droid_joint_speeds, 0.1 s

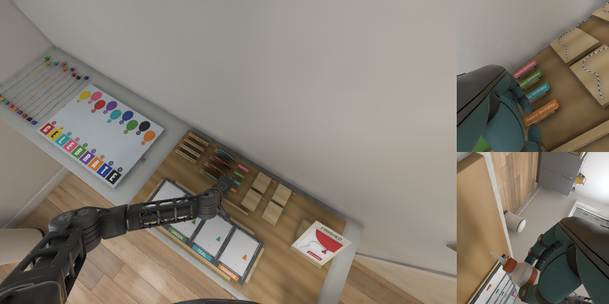R joints -63 72 -45 105 10 46 -111, -57 -234 123, 75 57 -33, -64 74 -19, 27, tips 15 25 125, 24 67 126, 6 68 125, -11 43 55. L joints 28 32 -86 102 -4 -52 65, 356 15 36, 1 0 -100, -88 48 -1, 12, tips 17 -28 106, 18 -66 107, 6 -43 74, -10 -40 66. Torso joints 677. Base. Head 3 69. Camera 216 2 875, 36 2 -93, 4 -100 0

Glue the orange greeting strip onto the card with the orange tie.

[0.01, -0.01, 0.00, -0.01, -0.01, 0.00, 0.01, 0.87, 0.000, 0.000, 0.000, 0.000, 0.000, 0.000, 0.000, 0.000, 0.000, 0.000, 0.000, 0.000, 0.01, -0.04, 0.01, -0.05, 0.02, 0.01, -0.01, 0.88, 0.000, 0.000, 0.000, 0.000, 0.000, 0.000, 0.000, 0.000, 0.000, 0.000, 0.000, 0.000, 0.002, 0.000, 0.000, 0.00, 0.00, 0.00]
